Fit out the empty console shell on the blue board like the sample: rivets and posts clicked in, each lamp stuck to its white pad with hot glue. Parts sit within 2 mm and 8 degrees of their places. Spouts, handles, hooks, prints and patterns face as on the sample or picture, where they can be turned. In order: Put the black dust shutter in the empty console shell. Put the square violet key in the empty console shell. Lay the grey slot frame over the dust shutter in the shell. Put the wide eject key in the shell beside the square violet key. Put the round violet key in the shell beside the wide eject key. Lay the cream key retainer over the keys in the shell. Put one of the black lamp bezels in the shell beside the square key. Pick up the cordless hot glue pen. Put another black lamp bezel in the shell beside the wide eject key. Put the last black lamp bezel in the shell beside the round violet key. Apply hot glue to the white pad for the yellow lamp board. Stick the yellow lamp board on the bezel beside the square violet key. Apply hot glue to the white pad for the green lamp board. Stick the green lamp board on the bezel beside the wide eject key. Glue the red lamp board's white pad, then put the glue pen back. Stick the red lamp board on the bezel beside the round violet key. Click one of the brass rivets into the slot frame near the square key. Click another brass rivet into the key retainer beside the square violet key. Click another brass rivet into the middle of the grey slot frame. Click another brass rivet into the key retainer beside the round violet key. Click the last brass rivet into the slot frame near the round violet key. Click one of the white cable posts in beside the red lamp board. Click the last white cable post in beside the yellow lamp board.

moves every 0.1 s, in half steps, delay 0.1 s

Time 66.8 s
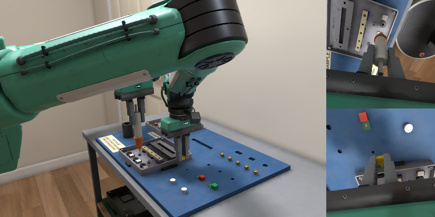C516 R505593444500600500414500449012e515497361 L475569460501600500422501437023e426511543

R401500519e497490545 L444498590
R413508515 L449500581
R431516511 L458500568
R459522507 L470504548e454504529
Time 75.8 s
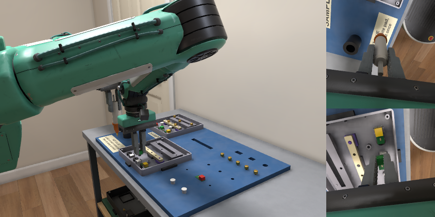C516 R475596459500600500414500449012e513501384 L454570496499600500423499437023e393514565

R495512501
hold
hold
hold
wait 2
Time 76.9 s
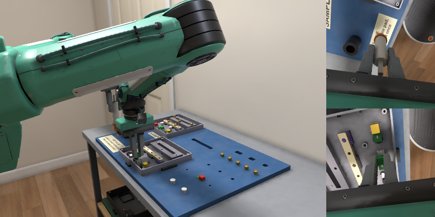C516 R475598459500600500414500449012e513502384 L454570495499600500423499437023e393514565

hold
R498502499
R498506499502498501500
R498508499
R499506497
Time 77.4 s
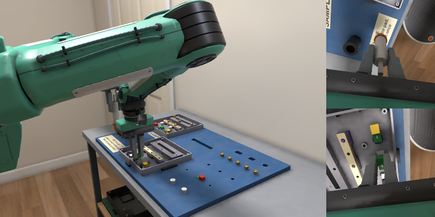C516 R475600459500600501415500448012e514503384 L454570495499600500423499437023e393514565

R499506497
R498508499
R498508499
R498506499
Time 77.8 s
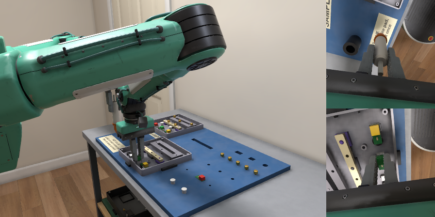C516 R475601459500600501415500448012e514504384 L454570495499600500423499437023e393514565

R499508497
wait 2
R499504497
R498502496
hold
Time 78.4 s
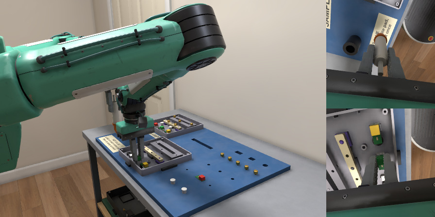C516 R475601459500600501415500448012e514504384 L454570495499600500423499437023e393514565

R497500498 L499496497
hold
R497502498
R499502497
R499504497
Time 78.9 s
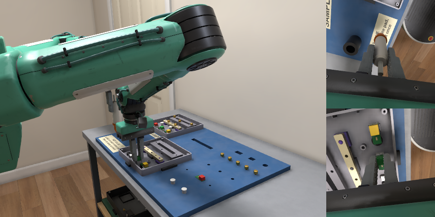C516 R474601459500600501415500448012e514504385 L454570495499600500423499437023e393514565

hold
hold
R498498499
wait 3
R499498497500500500510
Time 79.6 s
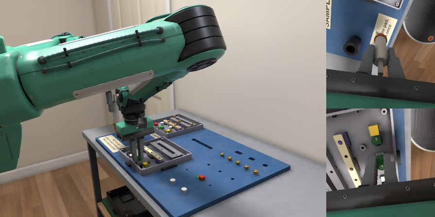C516 R474602459500600501415500448012e514504385 L454570495499600500423499437023e393514565

R499498497500500500505
hold
hold
hold
R502484497 L505498487
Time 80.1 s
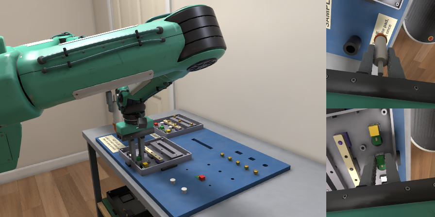C516 R475601459499600501415500448017e514504384 L454570495499600500423499437023e393514565

R506468494500500500510 L513498473
R531462478 L525496452
R560468460 L537496436501502498500
R581480447 L545498422
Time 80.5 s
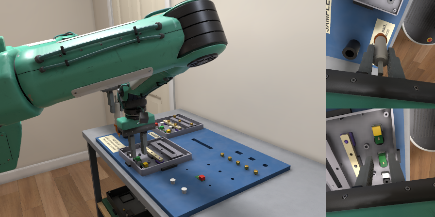C516 R479596456500600500415500448027e515501376 L458570489499600500423499437023e404513560

R591492442e508500414 L547498418e582494450
R595498439e504502417 L538506430e568498454
R594498441500502500500e500506419 L529514445e554506462
R594500441e498512427 L517520466e534514478
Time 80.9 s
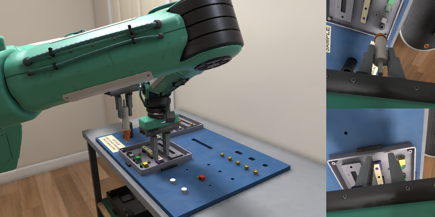C516 R499594444499600501415500448027e516501357 L467571473499600501422500437023e419513550

R596500442 L507520483e514512492
R584508449 L500512496
R572518456 L498504499
R545526470
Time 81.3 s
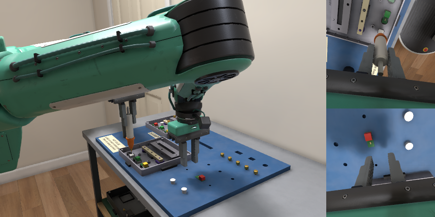C516 R519596433499600501414500449027e515505345 L469575470500600500422500437023e421514549

R520528486
R504518498
hold
R497498501
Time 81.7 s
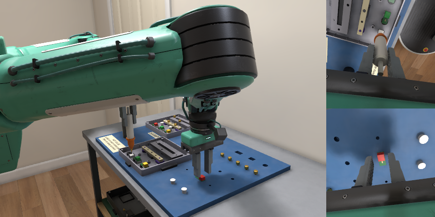C516 R523601430499600501414500449027e515507344 L469575470500600500422500437023e421514549

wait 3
L497498501
R495496504 L496498502
hold
hold
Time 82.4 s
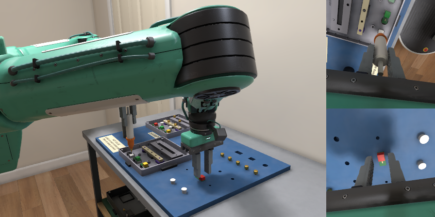C516 R523600430499600501414500449027e515507344 L469575470500600500422500437023e421514549

hold
R498508499498502499500 L497504501
R497516498 L496508500
R497516498 L497510498498498499500
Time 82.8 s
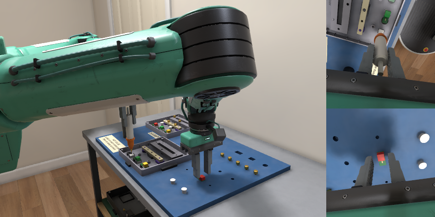C516 R523602430500600500414500450027e515508345 L469576470500600500422500437023e421515549

R498512499 L498508499
hold
hold
R497498501498500499473
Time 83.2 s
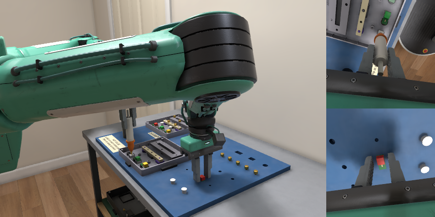C516 R523604430500600500414500450027e515509345 L469577470500600499423500437023e421516549

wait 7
R498500499
hold
hold
R498484499e499490502 L497482501
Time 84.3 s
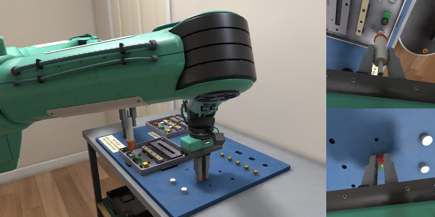C516 R523604430500600499414500450012e516509346 L469577470500600500423500437023e421516549

R496470502e498480503 L496464502
R484454512 L496440511
R466450522 L493430524
R444462537 L487444555
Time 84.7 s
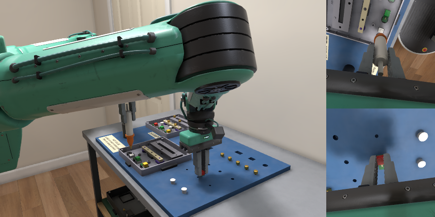C516 R521598431500600499414500450012e515504347 L469568472500600500423500437023e418510551

R427480555 L482466584
R417494563 L478484603
R415496564e504490578 L477494609502500501500e417506544
R414498561 L477498609e416506542
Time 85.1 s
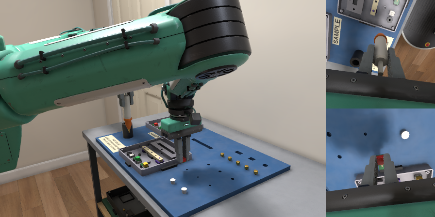C516 R506594443500600499414500450012e516501360 L465562490500600499423499437023e402510561

R415498560 L479498605e416506537
R415498560 L479500596
R415498560 L483500582
R415498560500498500500 L488504558
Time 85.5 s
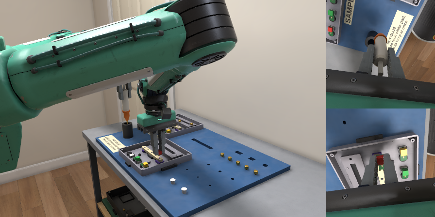C516 R488594456500600499414500450012e514500378 L461562512499600499423499437023e385512567

R420500558 L493506533
R430504550e480504579 L496504514
R442512541 L499500502
R463516525
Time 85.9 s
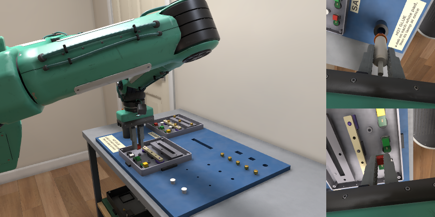C516 R471595468500600498414499449012e510501394 L460564519499600500422499437023e382513568

R481518510
R495512501
hold
hold
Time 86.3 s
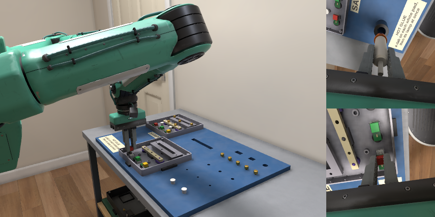C516 R468598471500600499414499449012e510503397 L460564519499600500423499437023e382513568

hold
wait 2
R500498496 L501496494
hold
R500498496
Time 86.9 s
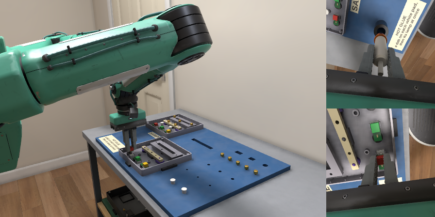C516 R468598470500600499414499449012e510503397 L460564518499600500423499437023e382513568

hold
hold
R499500497
R499502497503500499500
R499506497
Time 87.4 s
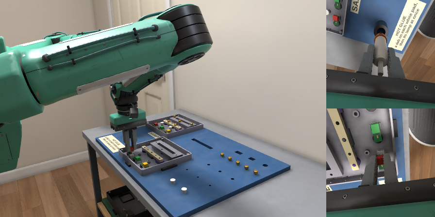C516 R468598470500600499414500449012e510503397 L460564518499600500423499437023e382513568

R499508497
R499508497
R499508497
R499508497
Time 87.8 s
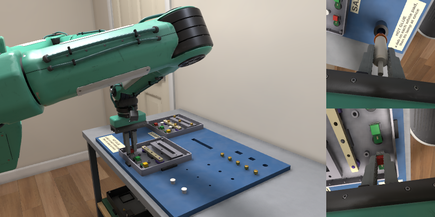C516 R468600470500600500414500449012e510504397 L460564518499600500423499437023e382513568

R499508497
R499506497
hold
hold
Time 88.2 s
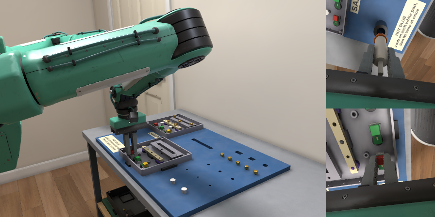C516 R468601470501600500414501449012e510505397 L460564518499600500423500437023e382513568

R499504497 L499514497500502500500
R498502496 L499528497
R498500496 L499540497
L499544497
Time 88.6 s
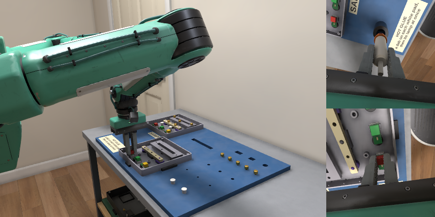C516 R468601470500600500414500449012e510505397 L460569518499600500422499437023e382516569

L499538497
R498498496 L498528496
R499502497 L499520497
R499504497 L499516497
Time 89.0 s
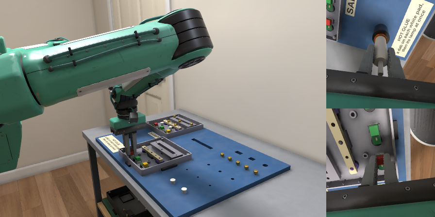C516 R468601470500600500414500449012e510505397 L460576518500600500422499437023e382519569

L499508497
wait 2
R499498497
hold
L499498497
hold
R499498497500500500510 L499498497500500500517
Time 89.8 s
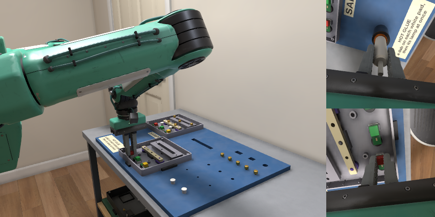C516 R468601470500600500414500449012e510505397 L460578518499600500422499437023e382520569

R499498497500500500505
hold
hold
R501492498 L499492497500500500520
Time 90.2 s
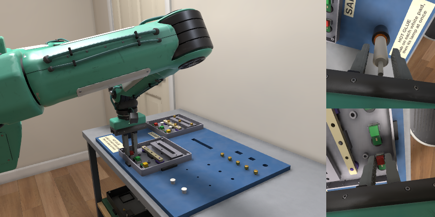C516 R468601470500600500414500449017e510505397 L460578518499600500422499437040e382520569

R502476497 L499474497
R514462492501500498509 L498448499
R543458481 L498422499
R571466469 L495410501
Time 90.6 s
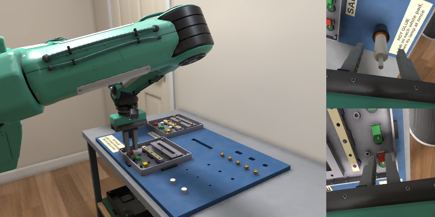C516 R470596469501600500414501449026e511501392 L460570518499600499422499437060e382516569

R591482462 L482418511
R600494458 L466440527e459476507
R602498459 L452470539
R603498458500500500500 L448492542
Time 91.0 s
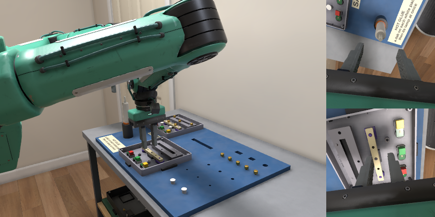C516 R490593462501600500414501449026e515502377 L455555522500600499422499437060e374512570

R603500458e508510442 L460504530
R603500458e506510446 L478506515
R605498459e505512452 L491504504
R606500457500500500500e503514458
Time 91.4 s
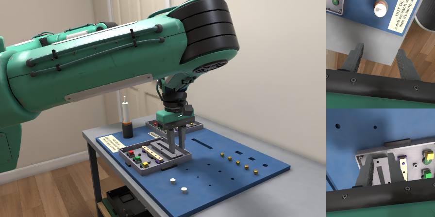C516 R512593453500600500414500449026e516504364 L448556528500600499422499437060e366513571

R603500458e502514464
R603498458e502512473
R602496459
R602498459
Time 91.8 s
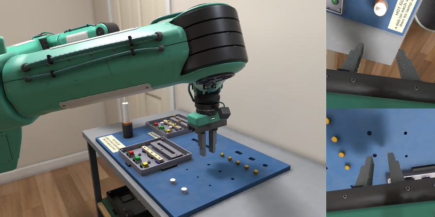C516 R535593445500600500414500449026e516506357 L448556528499600499422499437060e366513571

R602500459
R596506461
R582518466
R558528476
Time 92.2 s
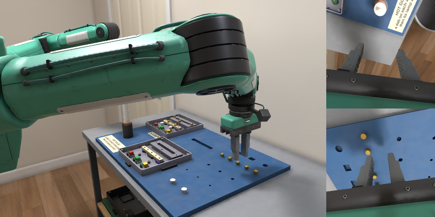C516 R556594436500600500414500449026e517511356 L448556528499600499422499437060e366513571

R532530488
R510524494
R501512498
hold
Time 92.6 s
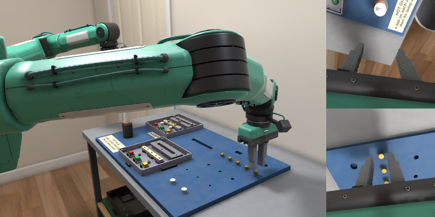C516 R563600434500600500414500449026e518515357 L448556528499600499422499437060e366513571

hold
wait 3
R497498501 L497498501
hold
hold
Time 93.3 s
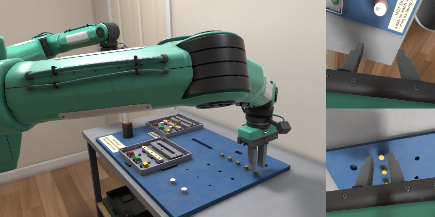C516 R563600434501600500414500449026e518515357 L448556528499600499422499437060e366513571

hold
R497506498501500503500
R495514497
R497518498
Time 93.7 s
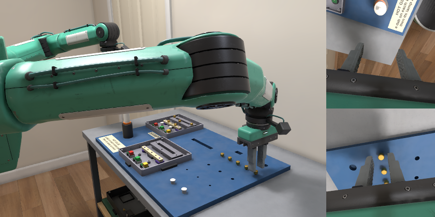C516 R562602434499600500414499449026e518516357 L448556528499600499422499437060e366513571

R499514497
hold
R498500499
R498498499500500500474
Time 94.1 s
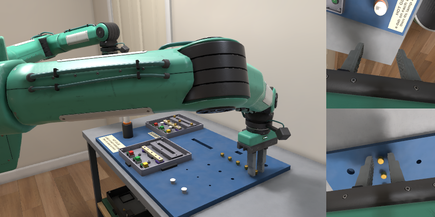C516 R562604434499600500414499449026e518517357 L448556528499600499422499437060e366513571

hold
hold
hold
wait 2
R498480499
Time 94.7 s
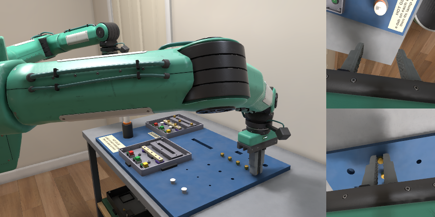C516 R562604434499600500414499449011e518517357 L448556528499600499422499437060e366513571

R495462501
R476450509e497470501
R453454521
R430468534 L498500499
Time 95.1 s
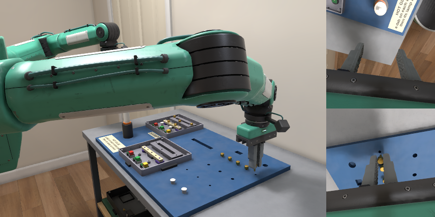C516 R559597436499600500414500449011e517511356 L448556528499600499422499437060e366513571

R412486541
R405496545
R402498545
R404498546e499488534
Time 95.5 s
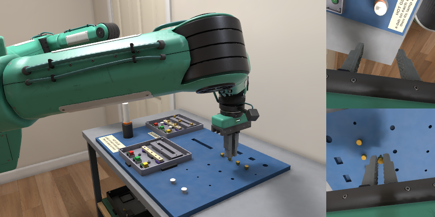C516 R541594445500600500414500449011e517508359 L448557528499600499422499437060e366513571

R402498545e498484540
R402498545
R406500543
R417500540
